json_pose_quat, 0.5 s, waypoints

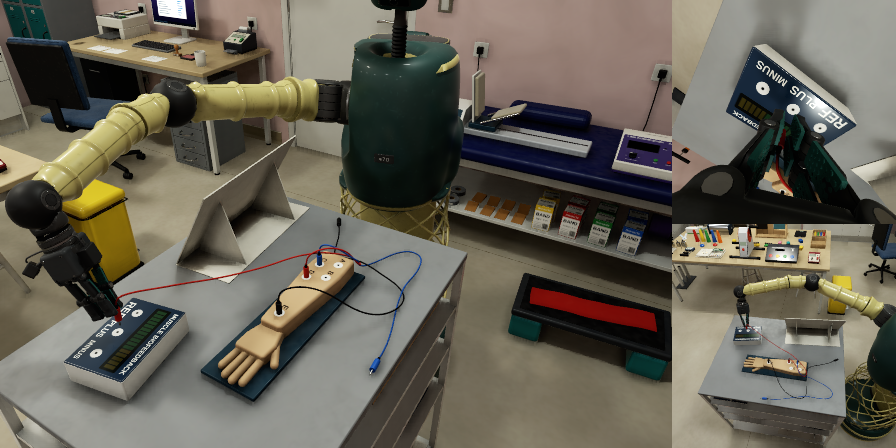R 988 -390 130, 1 35 -94, -97 -23 -9, 11. Base. Camera 1581 256 800, -81 -24 -54, -28 96 -1
{"arm": {"position": [0.988, -0.390, 0.130], "rotation": [0.144, -0.776, 0.604, 0.107], "gripper": 0.011}, "base": [0.000, 0.000, 0.000]}

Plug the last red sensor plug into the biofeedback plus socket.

{"arm": {"position": [0.987, -0.396, 0.125], "rotation": [0.136, -0.775, 0.606, 0.114], "gripper": 0.000}}
